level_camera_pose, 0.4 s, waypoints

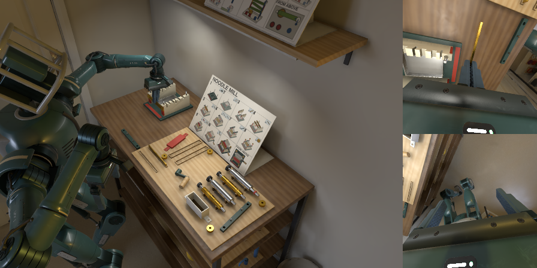R -277 740 604, -1 100 0, -13 0 -99, 110. L -235 916 1321, -14 99 -11, -79 -17 -59, 3. Base. Camera 1854, 0 65 76, 100 0 0
R431685401499600500487500401110 L441729580486599489421483441003 B500500500

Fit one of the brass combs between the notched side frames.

L442725602483598487422479442000
